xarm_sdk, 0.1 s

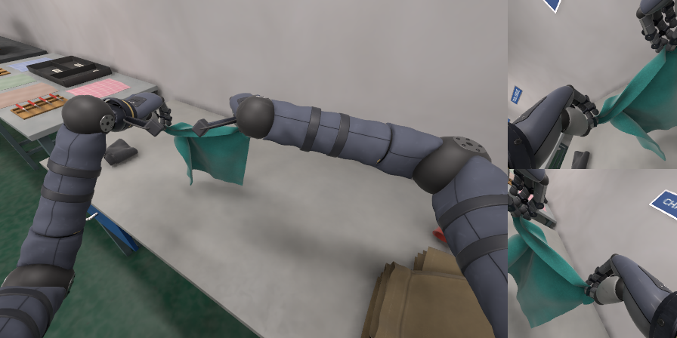R 657 34 1076, 48 0 -87, 85 24 47, 0, tips 16 38 125, 21 54 126, 3 53 125, -12 47 122, -28 49 110. L 658 242 1077, 49 -1 -87, -85 24 -47, 1, tips 13 -42 123, 21 -58 126, 4 -57 126, -12 -50 122, -27 -52 109. Base. Head 0 42. Camera 134 0 1387, 74 0 -67, 0 -100 0
right.set_servo_cartesian([657.2, 33.9, 1075.9, 151.7, 6.5, 102.1])
right.set_gripper_position(2)
right.move_thumb(15.9, 38.4, 124.8)
right.move_index(20.5, 53.8, 126.4)
right.move_middle(3.1, 53.2, 125.5)
right.move_ring(-12.3, 47.0, 121.6)
right.move_little(-28.0, 49.3, 109.6)
left.set_servo_cartesian([657.7, 241.8, 1077.1, -151.5, 6.3, -102.7])
left.set_gripper_position(5)
left.move_thumb(13.3, -41.6, 123.1)
left.move_index(20.9, -57.5, 125.6)
left.move_middle(3.8, -56.8, 125.9)
left.move_ring(-12.2, -50.2, 121.7)
left.move_little(-27.1, -52.4, 108.8)
base.move(0.0, 0.0, 0.0)
head.move(0.0, 41.9)

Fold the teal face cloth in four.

right.set_servo_cartesian([686.6, 34.0, 1076.8, 151.2, 6.6, 102.5])
right.set_gripper_position(0)
right.move_thumb(16.5, 55.7, 118.4)
right.move_index(19.8, 41.4, 121.7)
right.move_middle(3.9, 47.7, 122.8)
right.move_ring(-12.3, 47.6, 121.9)
right.move_little(-27.9, 49.2, 109.6)
left.set_servo_cartesian([686.0, 242.9, 1077.9, -151.2, 6.4, -102.4])
left.set_gripper_position(0)
left.move_thumb(17.0, -53.4, 118.2)
left.move_index(20.3, -48.0, 122.7)
left.move_middle(4.2, -51.2, 123.3)
left.move_ring(-12.2, -50.1, 121.7)
left.move_little(-27.0, -52.4, 108.8)
